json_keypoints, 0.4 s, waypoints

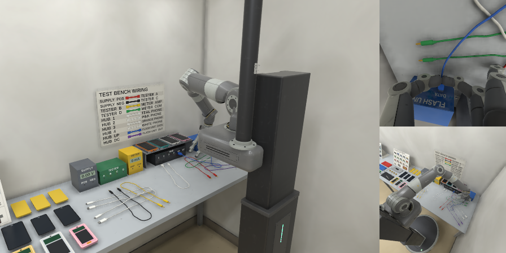R 642 -386 36, 25 -12 -96, -4 99 -13, 0, tips 0 -14 158, 30 113 167, 0 7 160, -30 114 166. Base. Camera -559 854 721, 71 -64 -30, -67 -74 1
{"arm": {"points": [612.0, -371.5, 151.5, 642.2, -395.7, 37.5, 641.5, -375.9, 34.9], "thumb": [0.0, -14.2, 157.9], "index": [30.3, 112.6, 166.9], "middle": [0.0, 6.7, 160.0], "ring": [-30.3, 113.6, 165.9]}, "base": [0.0, 0.0, 0.000]}

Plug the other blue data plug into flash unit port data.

{"arm": {"points": [618.8, -368.7, 150.2, 649.3, -392.8, 36.3, 648.6, -373.0, 33.6], "thumb": [0.0, -9.2, 156.0], "index": [30.3, 118.2, 162.1], "middle": [0.0, -1.2, 156.0], "ring": [-30.3, 113.5, 166.0]}, "base": [0.1, 0.0, 0.000]}
